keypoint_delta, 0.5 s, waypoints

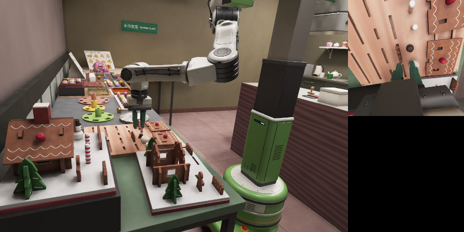R -127 330 860, 0 100 0, 93 0 37, 21. Base. Camera 404, 2 31 95, 100 -7 0

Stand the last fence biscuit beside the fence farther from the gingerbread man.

R476521510499500500499500500
